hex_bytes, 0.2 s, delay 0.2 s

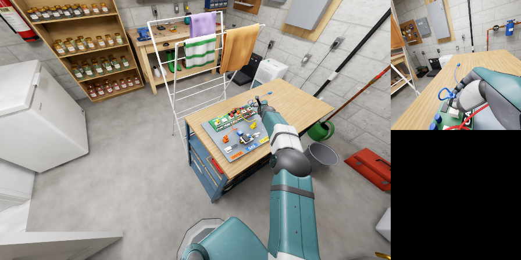R 396 598 691, -37 61 70, 89 2 46, 2, tips 15 35 124, 16 59 125, 7 45 64. Base. Head 58 52. Camera 684, 0 79 62, 100 0 0

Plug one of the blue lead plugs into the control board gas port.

80F7E881A800800800FFC800800800800800800800800800800800800800800
